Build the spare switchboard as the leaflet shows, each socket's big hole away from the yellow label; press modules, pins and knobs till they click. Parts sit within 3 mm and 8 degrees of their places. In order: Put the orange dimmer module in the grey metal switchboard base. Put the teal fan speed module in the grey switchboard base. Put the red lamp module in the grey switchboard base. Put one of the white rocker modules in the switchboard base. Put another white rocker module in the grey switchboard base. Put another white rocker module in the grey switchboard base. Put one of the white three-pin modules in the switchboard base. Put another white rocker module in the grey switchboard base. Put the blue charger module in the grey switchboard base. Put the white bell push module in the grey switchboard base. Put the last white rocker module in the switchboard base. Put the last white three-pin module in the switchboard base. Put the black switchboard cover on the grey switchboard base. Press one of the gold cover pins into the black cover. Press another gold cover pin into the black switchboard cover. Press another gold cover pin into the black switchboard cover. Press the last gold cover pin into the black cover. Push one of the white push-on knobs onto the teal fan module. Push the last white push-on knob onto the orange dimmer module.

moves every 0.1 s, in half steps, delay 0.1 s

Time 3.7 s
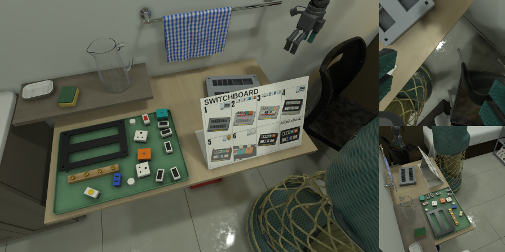C556 R617639450500600500578500562112e723525441

hold
B497500500
B488500500
R501498497 B476500500
B465500500
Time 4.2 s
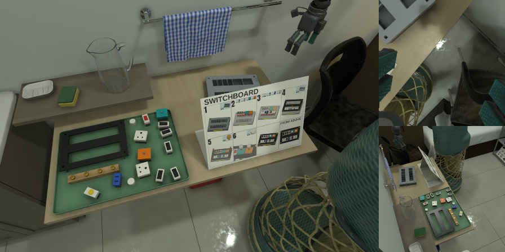C556 R619639448500600500578500562112e725525440

B456500500
B448500500
B441500500
B436500500
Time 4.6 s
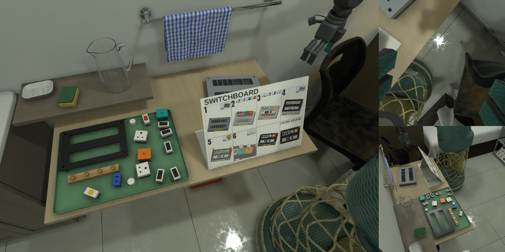C556 R632639431500600500578500562112e736525425

B434500500
B435500500
B439500500
B444500500
